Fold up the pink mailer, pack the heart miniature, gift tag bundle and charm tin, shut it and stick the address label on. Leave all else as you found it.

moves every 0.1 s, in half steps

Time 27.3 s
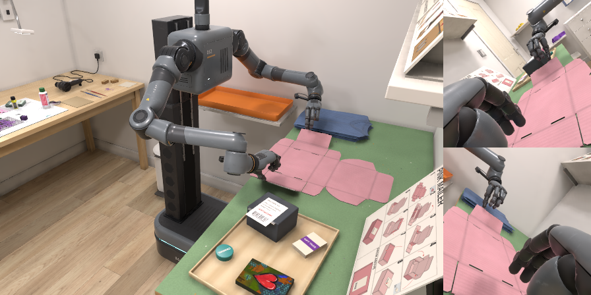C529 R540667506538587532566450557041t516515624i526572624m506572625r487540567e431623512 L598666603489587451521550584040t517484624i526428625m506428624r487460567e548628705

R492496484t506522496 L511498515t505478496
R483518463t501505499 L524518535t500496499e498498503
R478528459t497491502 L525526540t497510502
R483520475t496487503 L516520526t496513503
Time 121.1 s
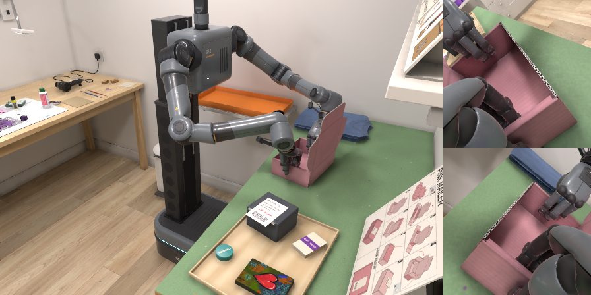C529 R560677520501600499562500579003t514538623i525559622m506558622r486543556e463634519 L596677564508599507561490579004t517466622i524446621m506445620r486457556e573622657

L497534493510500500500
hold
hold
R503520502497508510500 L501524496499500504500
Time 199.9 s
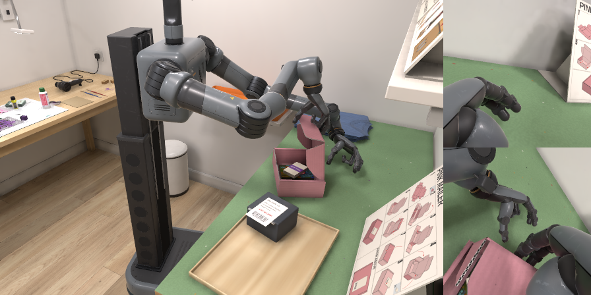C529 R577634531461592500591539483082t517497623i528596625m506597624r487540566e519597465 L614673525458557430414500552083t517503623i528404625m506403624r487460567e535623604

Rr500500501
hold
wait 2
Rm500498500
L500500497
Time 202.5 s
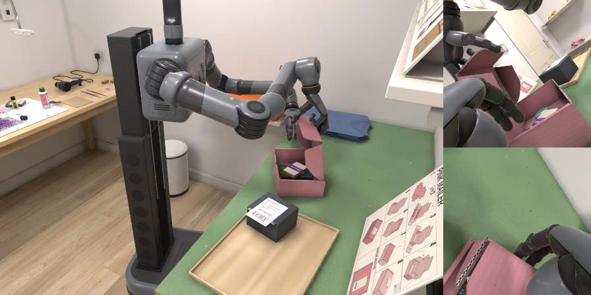C529 R577634531460592500590539483084t517496624i528595625m506597625r487541561e518597464 L569663564499582443500557582046t517484624i526422625m506421624r487459567e494632648

Rr500500503 L458522455e484510498
Rt500505501i500498500m500497500 L480514470500502500500
Rt500507501i500497500m500496500
hold
hold
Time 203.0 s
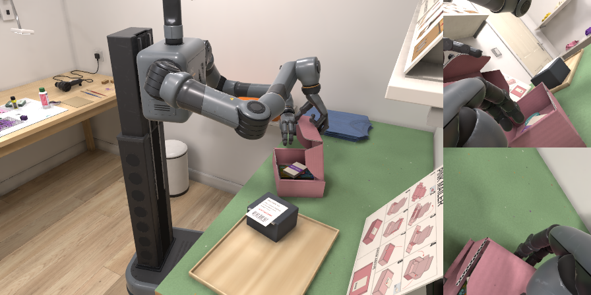C529 R577634531461592500591539483082t516497624i528595625m506597625r487541563e518597464 L565665559499582443502557582046t517484624i526422625m506421624r487459567e492633648

Ri500497500r500500499 L499514494
L497526490
Rm500496500 L497528493
Rt501506501r500500499 L500522500
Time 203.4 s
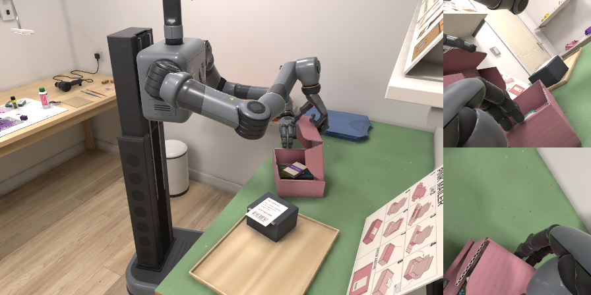C529 R577634531461592500591539483081t516497624i528594625m506596625r487541562e518597464 L565669558499582442502558582046t517484624i526422625m506421624r487459567e491635646

Rt501508501i500497501m500496500r500501498 Lm500501500
Ri500496501m500495500r500500497 L500510500
Rt501508501i500495501r500500497
Rr500500497 L500510500m500504501
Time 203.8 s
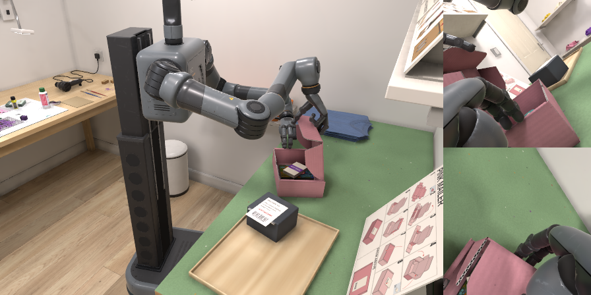C529 R577634531461592500591539483080t517499624i528595625m506597625r487541560e518597464 L565670558499581441502559581048t517484624i526421625m506419624r487459567e491635646

R500502500500498503500t500506501i500496500
R497498500502486511500r500501498 L500514500m500505501
R493494500503474520500t500504500 L500518500
R487492501503480517500m500495500 Li500502500m500506500
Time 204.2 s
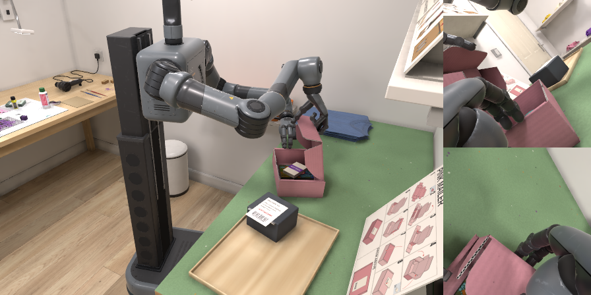C529 R576634531455589497589544492082t518499624i528597624m506597625r487542557e519597465 L565670558500581441502559581048t517485624i526421625m506419625r487459567e491635646

R483492503502492511500t499503500i500494501 Lm500507500
R479496505502496504500i500495501m500497500 Lm500508500
R476500502501498498500t498502500r500500501
R474502501500500493500t498501500i500495501m500498500r500500502 Lm500509500
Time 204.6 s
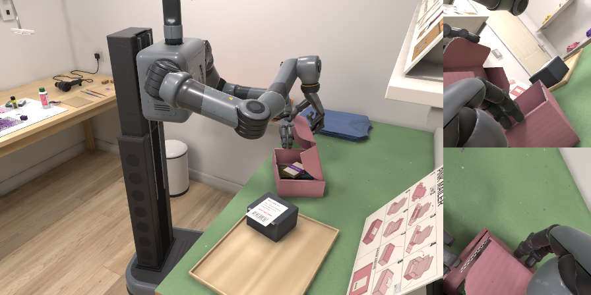C529 R572633532454588496589546495084t517498624i528599624m506598624r487542557e518597463 L565670558500580440502560580048t517485624i526421625m506419624r487459567e491635645

R472506502500498490500r500499503e488504476 Li500503499m500510500
R473508500499498492500t499500500i500495501
R478508499500500493500r500499502 Lm500511500
R487506501t501500501i500496501r500499502
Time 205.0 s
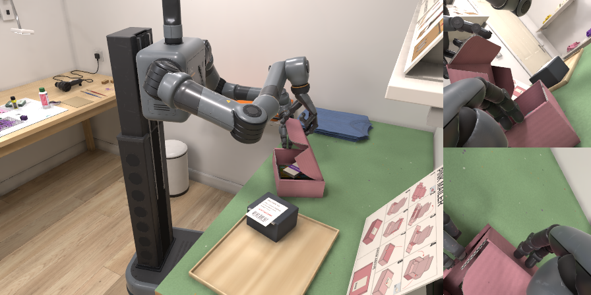C529 R566634532461592495592539495083t516498624i528598624m506597624r487541560e515598459 L565670558500580440502560580048t517485624i526422624m506419625r487459567e491635645

Rt501499500i500498500m500499500r500500506 Li500502500
Rr500500506 Lm500511499
Rr500500504 Li500502501m500512499
Rt500500499i500497501
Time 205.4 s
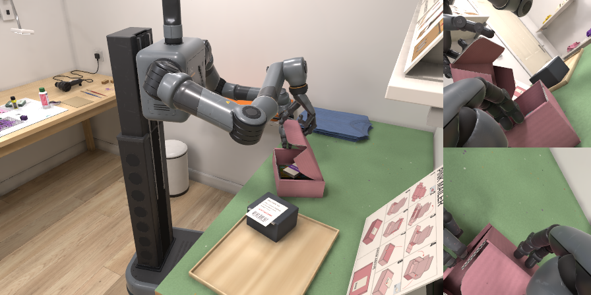C529 R566634532461592495592539495083t517497624i528598624m506597624r487541566e515599459 L565670558500580440502560580047t517485624i526422624m506419625r487459567e491635645

R506500499500500507500t500506500i500498501 Li500501501
R507500497501502513500t500511500 Li500501500m500513498
R506504499t500512500
R503508500500500500500t500511500i500499500
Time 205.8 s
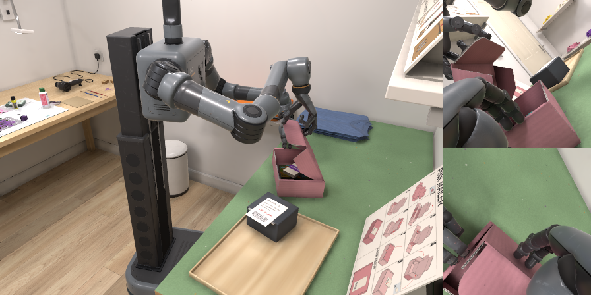C529 R566634532456590496590544494074t517506624i528597625m506596624r487541566e516598460 L565670558500580440502560580047t517485624i526423625m506420625r487459567e491635645

R501510498t500511500 Lm500514498
R501510498500500497500t500511500
R500512500499500494500t500509500 Li500499500m500514497
R500512500500500493500t500508500
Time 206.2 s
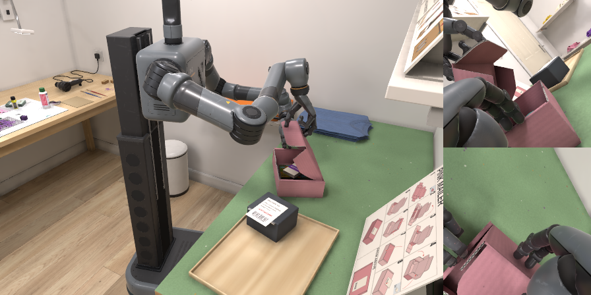C529 R566636532459591495591540495062t517518624i528597624m506596624r487541566e515599459 L565669558500580440502560580047t517485624i526423625m506420625r487459567e491635645

R500512500500500493500t500508500
R500512500500500490500t500501499i500495501m500496500r500500499 Lm500514497
R500516500499500487500r500500498
R497518500499500484500t501501499i499492501m500493500 Lm500514498
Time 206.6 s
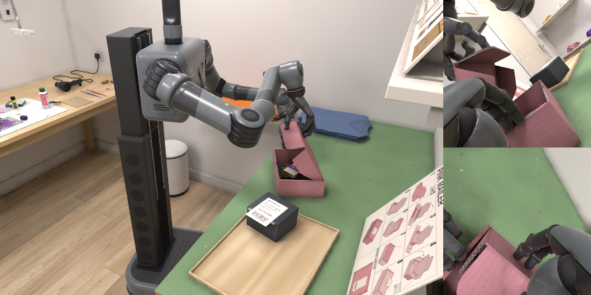C529 R566638532467594495594533495057t516521623i528594625m506594624r487541566e514601457 L565670558500580440502560580047t517485624i526422625m506421624r487459567e491635645

R490524500498500472500t501503499i500496500m500496500 Lm500515498
R484528498498500459500t501505500r500500499 Li500499500
R478530499498500452500
R481530499498500452500t500504500i500499500m500499500
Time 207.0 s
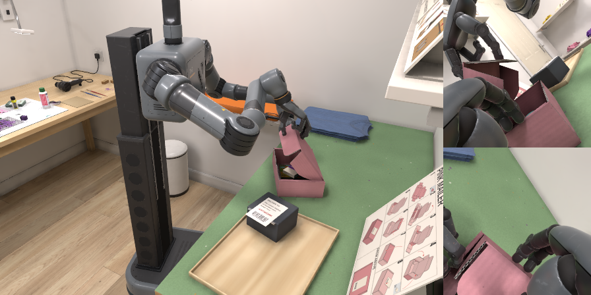C529 R563642532494600493600505494050t517523623i528591625m506590624r487541564e509605452 L565669558500580440502560580047t517485624i526422625m506421625r487459567e491635645

R486528499499500457500t500503500i500498500m500498500
R490526500499500460500i500497500e482516487
R492524501498500462500i500497500m500498500e485514489 Lm500516497
R493522500499500464500t500502500i500497500m500498500e486516495
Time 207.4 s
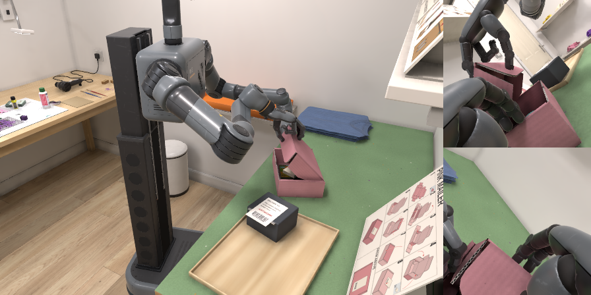C529 R561647532525596492597475494045t517526623i527588625m506588624r487541564e504609449 L565669558500580440502560580047t517485624i526422625m506421625r487459567e491636645

R496518499499500474500i500497500m500497500
R500512500499500487500t500502500
Rt500502500i500498500m500498500
Ri500498500m500498500
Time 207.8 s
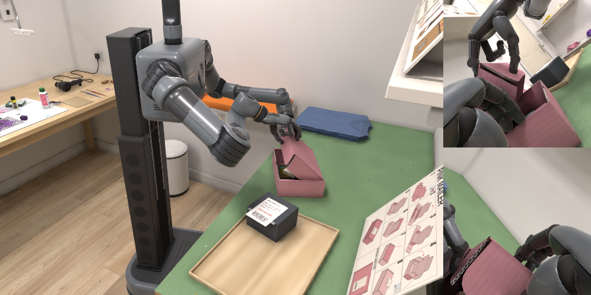C529 R560648532536593491593463495041t517528623i527585625m506585624r487541564e503610449 L565669558500580440502560580047t517485624i526422625m506421624r487459567e491635645

R504502501t500502500i500498500m500498500 L504502501500500500500
Ri500498500m500498500
Rt501503500i500498500
Ri500498500m500498500 Lm500492502
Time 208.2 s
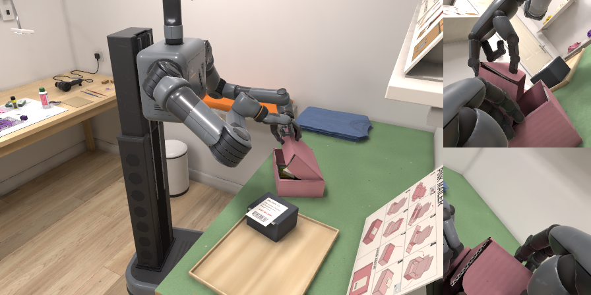C529 R560648532536593491593463495039t516528623i527584625m506583624r487541564e503611449 L565670558500580440502560580039t517485624i526421625m506436622r487459567e491636645

Rt501504499i500498500 Lm500487503
Ri500497500m500498500 Li500501500m500487502
R501508498501500496500
R501514498500500490500 Lm500494501
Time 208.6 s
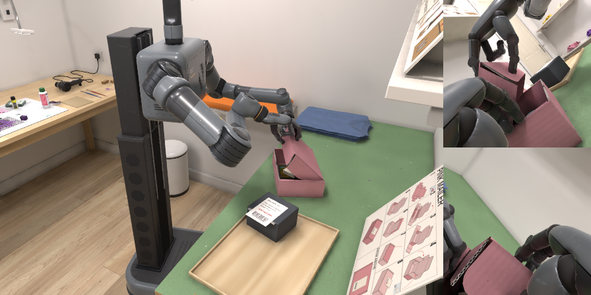C529 R560649532537592491592462495037t517529623i527584625m506583624r487541564e503611448 L565670558500580440502560580045t517484624i526422625m506425624r487459567e491635645

Lm500495501
Lm500495501
Lm500495501
hold
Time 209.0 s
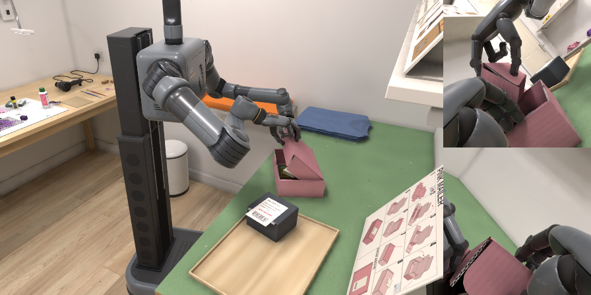C529 R560650532541591491591459495037t517529623i527583625m506582624r487541564e502611449 L565669558500580440502560580046t517485624i526422625m506422624r487459567e491635645

R501504498
hold
R504506498500500497500
R504510498500500493500
R498518499500500490500
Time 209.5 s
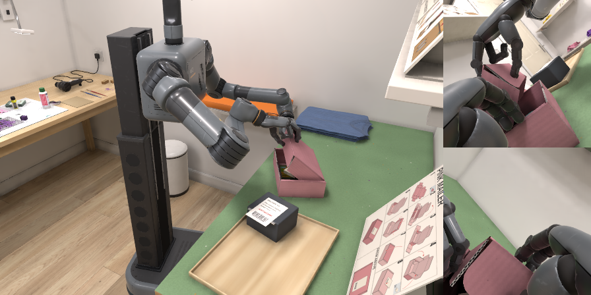C529 R560651532544589491589456495036t517529623i527583625m506582624r487541564e502612448 L565670558500580440502560580048t517485624i526422625m506419625r487459567e491636645

R493522500499502487500 Lm500502500
R490528500499502484500
R488530499499500484500 Lm500502500
R488530499499500487500 Lm500502499
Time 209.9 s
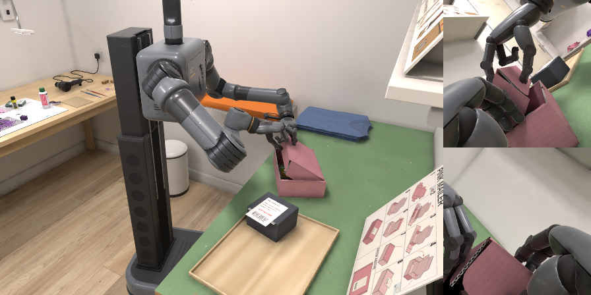C529 R558655532554584490584446495037t517529623i527583625m506582624r487541564e500615449 L565669558500580440502560580047t517485624i526422625m506420625r487459567e491636645

R490528500500500490500e496510505
R491530499499500492500 L500502500m500503499
R493528500500500493500 Lm500502500
R496520499
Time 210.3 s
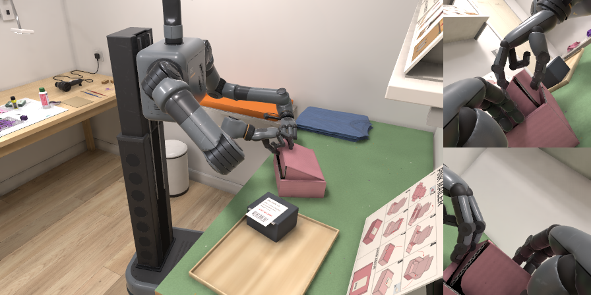C529 R556660532559580490580440495038t517529623i527583625m506583624r487541564e499618450 L565669558500580440502560580047t517485624i526422625m506421624r487459567e491635645

R498510499 Lm500502500
R501506498500500500500
Lm500503500
hold
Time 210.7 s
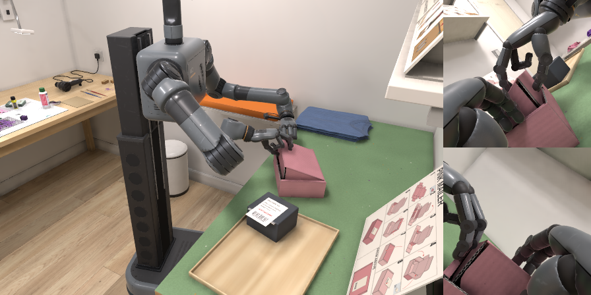C529 R555661532559580490580440495038t517529623i527583625m506583624r487541564e499619451 L565669558500580440502560580047t517485624i526422625m506421625r487459567e491636645

R503502500500500503500i500498500
R508498499500500517500t500501500i500499500m500499500 L501500498
R514492498500500537500t500499500i500501500m500501500e510478490 L500496500
R511494498502500548500t500499500e510476490 L500490500
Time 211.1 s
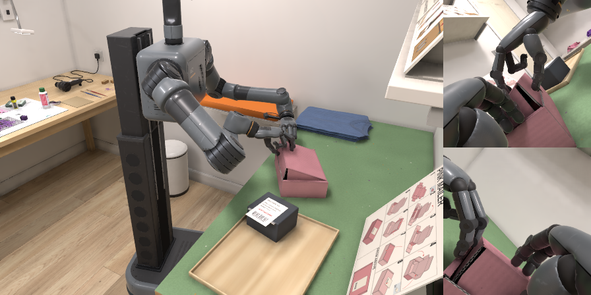C529 R557660532544589490589455495040t517527623i527584625m506584624r487541564e500617450 L565669558500580440502560580045t517485624i526422625m506423625r487459567e491635645

R503498500502500548500t500499500i500502500m500502500e507482493 L502486501m500499500
R494504501502500546500 L500486503
R494508501503500544500i500502500m500501500 L500484507
R494510501503500544500t500499500e512488504 L501482513m500499500
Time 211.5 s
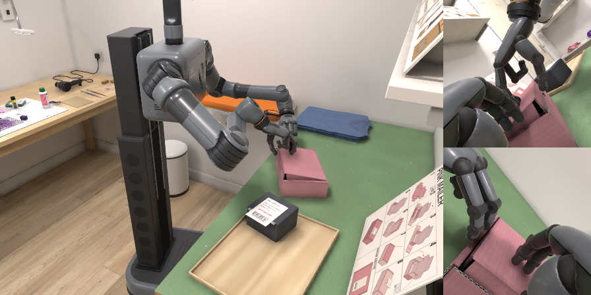C529 R555662532512599493599488494044t517526623i527587625m506586624r487541564e501614449 L565665559500580440502560580046t517485624i526422625m506422625r487459567e491634647

R497510500501500543500 L501478516
R497508500501498536500 L500476520
R494508501501500526500i500498500m500498500 L501474523
R494510501501500516500m500497500 L502472521
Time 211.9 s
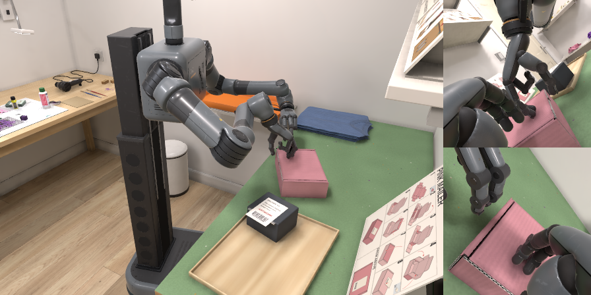C529 R553663532489599494599511494044t517526623i527588625m506585624r487541564e503612450 L565660564500580440502560580046t517485624i526422625m506422625r487459567e490632649

R496512499i500497500m500496500 L502476518
Rm500496500 L499486512
Rm500496500 L499494504
R498508499
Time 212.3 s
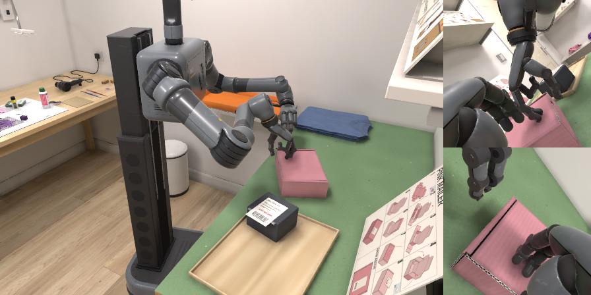C529 R553664532488599494599511494041t517526623i527587624m506580624r487541564e503612450 L565657566500580440502560580046t517485624i526422625m506422625r487459567e489631651

Ri500497501
hold
hold
Ri500497500
L501502498
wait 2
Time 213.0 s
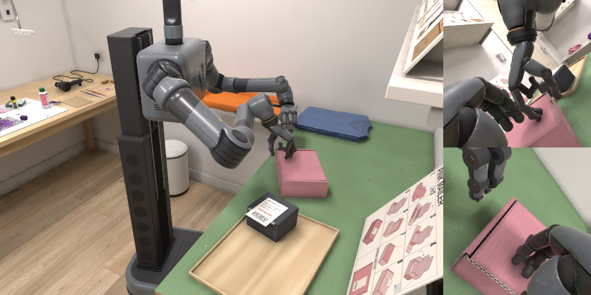C529 R553664532489599494599511494040t517526623i527586625m506579624r487541564e503613450 L565658566500580440502560580046t517485624i526422625m506422625r487459567e490631650

hold
R496506499 L500496500
R496496499e502488501 L500488500e500486503
R497482500e502472501 L500476500e502472501
R500464500t500497500e502460501 L500462500e502460501
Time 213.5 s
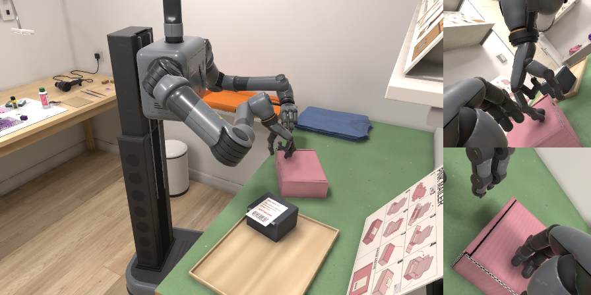C529 R553662532487599494599512494039t517526623i527584625m506579624r487541564e503610450 L566655566500580440502560580046t517485624i526422625m506422625r487459567e490628651

R500450500t500491500r500500502e502456501 L498452499e502456501
R500446500t500490501i500499500e502456501 L498448499e502456501
R500454500i500498500e502458501 L500454500e500458500
R500458500t500496500i500497500r500500501e502458501 L500458500e500458500
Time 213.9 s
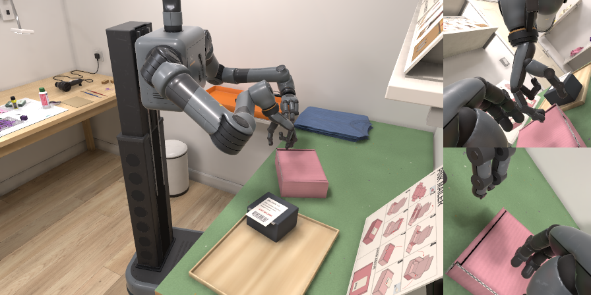C529 R553652532487599494599512494048t517517624i527583625m506579624r487541566e503600450 L565644566500580440502560580046t517485624i526422625m506422625r487459567e490619651

R501458498t500498500i500496500e500458500 L500460500e500458500
R500458500e500458500 L500460500e500458500
R498460499e500458500 L500458500e500460500
R500462500e500460500 L500460500e500460500
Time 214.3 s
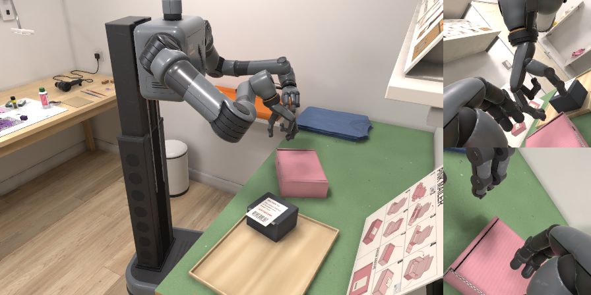C529 R553643532487599494599512494048t516515624i527580625m506579624r487541566e504591450 L566635566500580440502560580046t517485624i526422625m506422625r487459567e490610651

R500460500e500460500 L500460500e500460500
R500462500e499460502 L500462500e500460500
R500464500e499460502 L500464500e500460497
R500474500e499464502 L500474500e498464496
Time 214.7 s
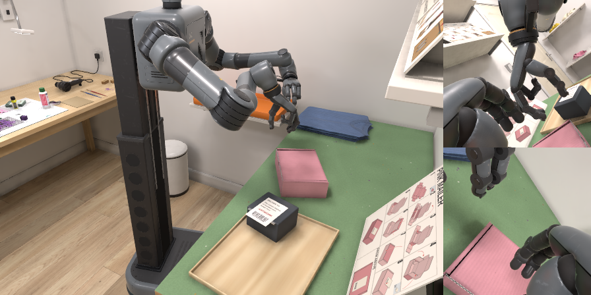C529 R553634532487599494599512494048t516515624i527580625m506579624r487541566e503582450 L566627566500580440502560580046t517485624i526422625m506422625r487459567e490601651

R500486500 L500486500e500478497
hold
L500500500
hold
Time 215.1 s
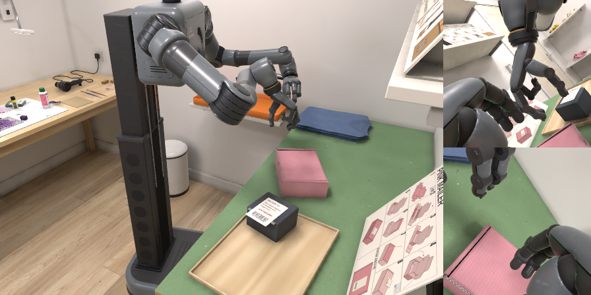C529 R553633532487599494599512494048t516515624i527580625m506579624r487541566e503580450 L566625566500580440502560580046t517485624i526422625m506422625r487459567e490598651

hold
R487502466502492494500t500501500i500499500m500499500 L513512489514500501500t500499500i500501500m500501500
R475506432505484489500t500502500 L526528477527502500500t500493500i499507500m500507500
R464514400509478487500t501509499i500495499m500496499r500500499 L534534470534502500500t500492500i499508500m500508500
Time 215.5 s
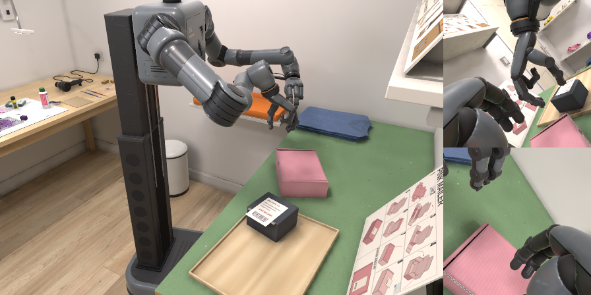C529 R551633526492600495600508500047t517515624i526579625m506579624r487541566e497578442 L568629564499586448503552586043t517483624i526424625m506424625r487459567e495597650

R458520378512472484500t500502500i500498500m500499500r500500501e371448389 L534534470534500500500t500491499i500504499m500504499r500500499
R455522371511470481500t501508499i500495499m500496499r500500499e350428396 L533532472536500499500t500499500i500502500m500502500r500501500
R453522374511470481500t500497500i500501500m500500501r500500501e349414423 L532534476536502499500t500497500i500504500m500504500
R454520376511470481500e359404450 L534534477533502499500i500503500r500500501
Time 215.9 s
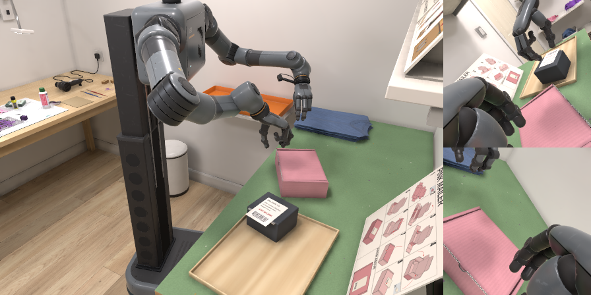C529 R541638499506600502597494522037t517522623i526575624m506575624r487541566e466564422 L576637558499596473504527596031t517477623i526430625m506429625r487460567e508594645

R458520381510472483500 L532534476531500498500t500495499m500503499r500499500
R468518408507478487500 L524526480524500498500t501482495i499508498m500508497r500500498
R478514435506484492500 L517516487517500500500t500498500i500501500m500501500r500500499
R485508452505490494500 L511512491513500499500t501493498i500504499m500504499r500500498
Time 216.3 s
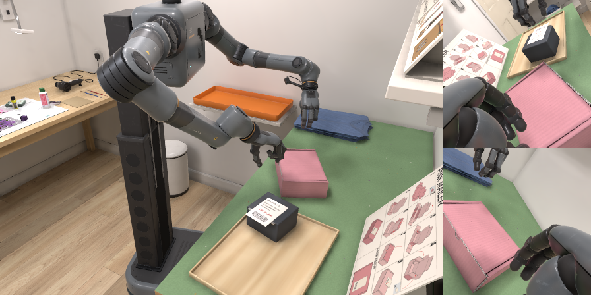C529 R534641480515598509591483538043t517517623i526577624m506576625r487541567e446551418 L581643555499600491505509600012t517465621i525436623m506436623r487460566e517593639

R486508458505490494500 L510512493511500498500t499509503i500497501m500496502r500500501
R485510459505490494500 L510514493511500498500
R482512450505488494500i500499500 L510510493510502500500
R478512435505486494500
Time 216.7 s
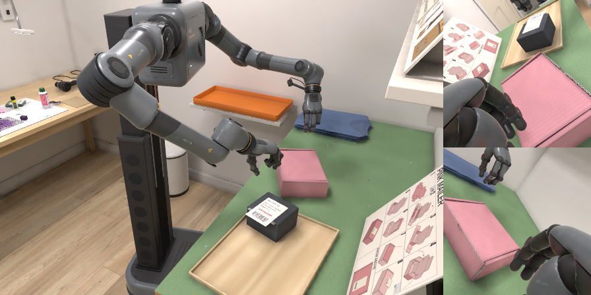C529 R531643471519597513586477545043t517517623i526577624m506576625r487541567e433557421 L583646553499600499505501600023t516473624i525433624m506433625r487460566e521592635

R475512422504484491500
R473512421507484487500
R468516405509478484500
R463522387508474481500
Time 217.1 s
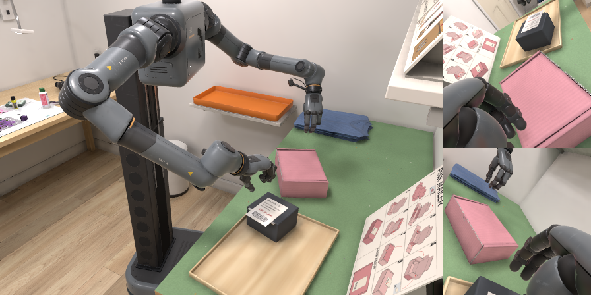C529 R524646453524595521577468556042t517517623i526576624m506576625r487541567e420567427 L583646553499600500506500600024t516474624i525433624m506432625r487460566e521592635

R465522391509476484500
R472518408507478487500
R487508446503486492500
R497502483
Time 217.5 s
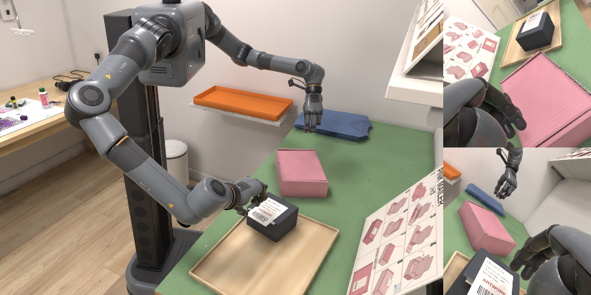C529 R517649434530591530564458564042t517517623i526576624m506576625r487541567e420573429 L584646553499600500506500600024t516474624i525433624m506432625r487460566e521592635

R502500501500500500500
R502498504
hold
hold
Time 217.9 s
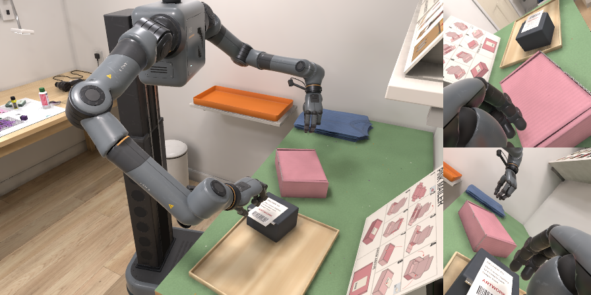C529 R517649434530591530564458564042t517517623i526576624m506576625r487541567e421573428 L583646553499600500506500600024t516474624i525433624m506432625r487460566e521592635

R501500498
R501500496
hold
hold
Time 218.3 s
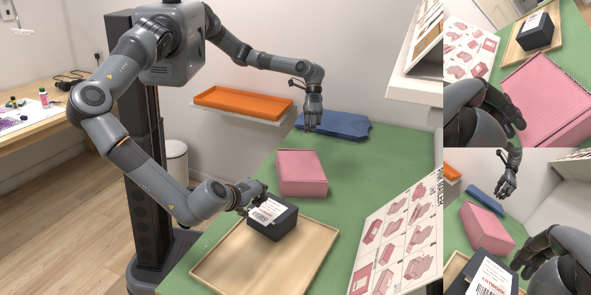C529 R518649433530591530564458564042t517517623i526576624m506576625r487541567e421573428 L584646553499600500506500600024t516474624i525433624m506432625r487460566e521592635

hold
R495522496522500479500
R492546497542498459500
R500562507543498457500
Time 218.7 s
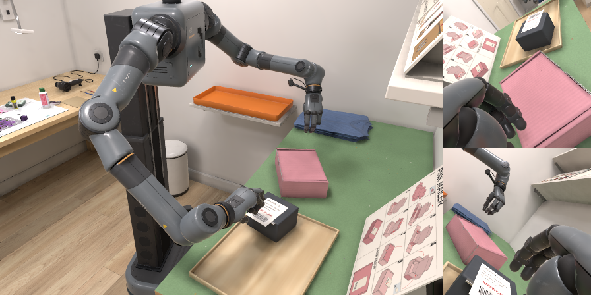C529 R517655433545576546553435555042t517517623i526576624m506576625r487541567e423584433 L583645553500600500506500600024t516474624i525433624m506432625r487460566e521592635

R515560521533500467500
R523548529520500482500
R526530529
R514514518
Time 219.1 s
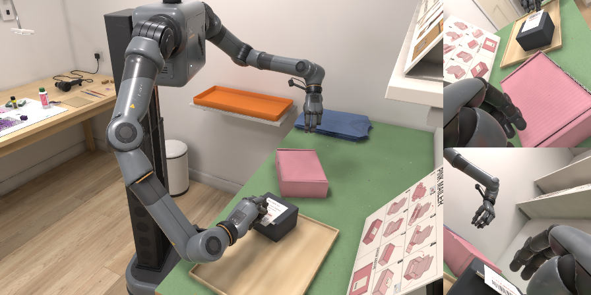C529 R522663439553564555545423546042t517517623i526576624m506576625r487541567e434599440 L584646553499600500506500600024t516474624i525433624m506432625r487460566e521592635

hold
hold
R501500498
hold
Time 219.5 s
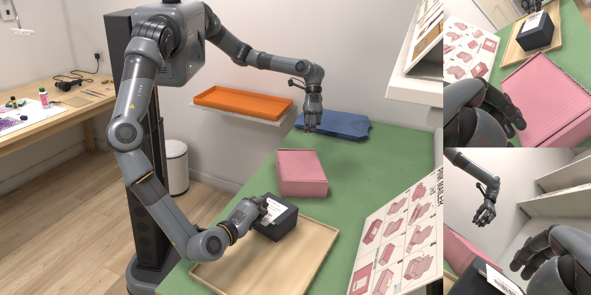C529 R522664439553564555545423546042t517517623i526576624m506576625r487541567e435599440 L583645553500600500506500600024t516474624i525433624m506432625r487460566e521592635

Rt500502500i500498500m500497499
Rt500505500i500496500m500494499 L500500500
Ri500496500m500495500
Rt500504500i500496500m500496500
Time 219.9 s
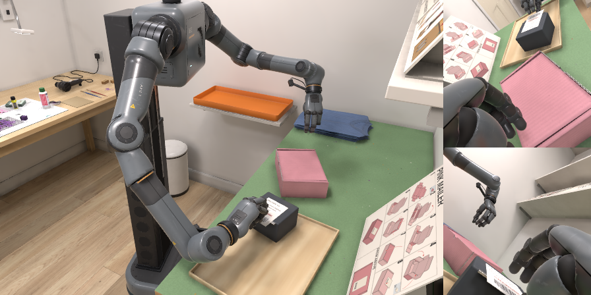C529 R522664439553564555545423546034t517521623i526572624m506571624r487541567e435599440 L583646553499600500506500600024t516474624i525433624m506432625r487460566e521592635

Rt500503500i500496500m500496500
Rt500503500i500496500m500495500
Rt500503500i500496500
Rt500504500i500496500m500496500
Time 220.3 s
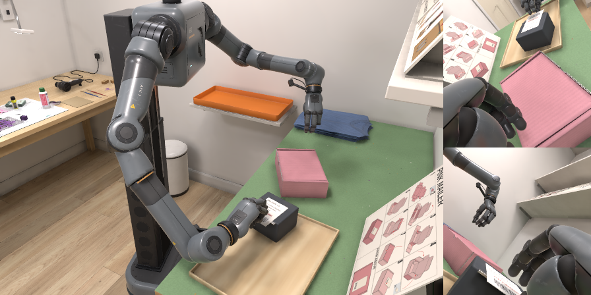C529 R522664439553564555545424546026t517524623i525568624m506566624r487541567e435599440 L584646553499600500506500600024t516474624i525433624m506432625r487460566e521592635

Rt500504500i500496500m500495500
Rt500504500i500496500m500495500
Rt500504500i500496500m500495500
Rt500504500i500496500m500495500
